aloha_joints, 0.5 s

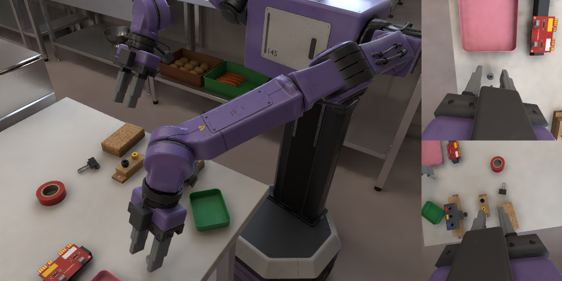R joints 147 40 37 116 -73 -51 71, 559 -175 165, 56 9 -82, 18 -98 1, 32. L joints 104 3 42 40 -37 -64 46, 743 129 49, 37 0 -93, 0 -100 0, 42. Torso joints 712. Camera 926 475 608, -56 -55 -62, -70 71 0
[1.809, 0.054, 0.732, 0.695, -0.640, -1.110, 0.800, 0.45, 2.564, 0.692, 0.647, 2.028, -1.276, -0.891, 1.240, 0.34, 0.712]

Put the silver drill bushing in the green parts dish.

[1.770, 0.059, 0.769, 0.680, -0.695, -1.100, 0.806, 0.45, 2.565, 0.692, 0.648, 2.028, -1.275, -0.891, 1.239, 0.34, 0.711]
